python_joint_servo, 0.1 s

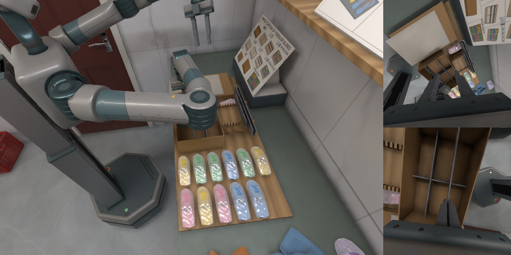R joints 89 50 -93 121 -93 87 8, 512 -240 949, 0 0 -100, -89 45 0, 3. L joints 106 -8 -87 36 -61 93 -95, 694 -164 1189, -14 -37 -92, 61 -77 21, 48. Torso joints 721. Base. Camera 138 -887 1631, 33 56 -76, 80 -59 -8
right.servo_j([1.548, 0.874, -1.617, 2.120, -1.617, 1.523, 0.147])
right.gripper.move(0.003)
left.servo_j([1.843, -0.148, -1.515, 0.625, -1.059, 1.615, -1.665])
left.gripper.move(0.048)
torso.move(0.721)
base.move(0.000, 0.000, 0.000)

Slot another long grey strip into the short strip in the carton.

right.servo_j([1.509, 0.872, -1.633, 2.111, -1.670, 1.496, 0.197])
right.gripper.move(0.000)
left.servo_j([1.843, -0.147, -1.515, 0.626, -1.059, 1.615, -1.664])
